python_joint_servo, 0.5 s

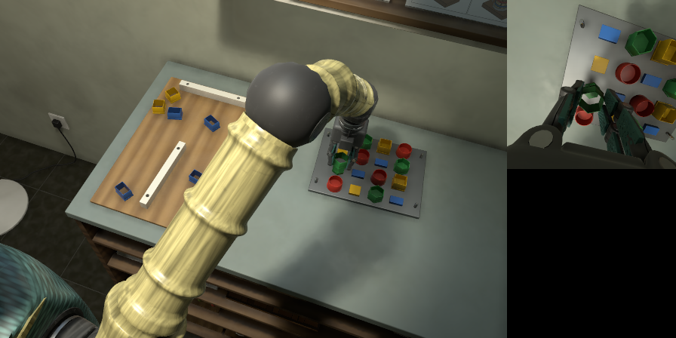R joints 139 20 -10 91 -10 -45 -15, 774 -491 73, 1 0 -100, 2 -100 0, 37. Torso joints 602. Base. Camera -14 -488 1091, 54 17 -82, 31 -95 1
arm.servo_j([2.431, 0.340, -0.181, 1.594, -0.177, -0.778, -0.260])
arm.gripper.move(0.037)
torso.move(0.602)
base.move(0.000, 0.000, 0.000)

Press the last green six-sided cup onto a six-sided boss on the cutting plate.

arm.servo_j([2.400, 0.345, -0.176, 1.594, -0.176, -0.749, -0.260])
arm.gripper.move(0.028)
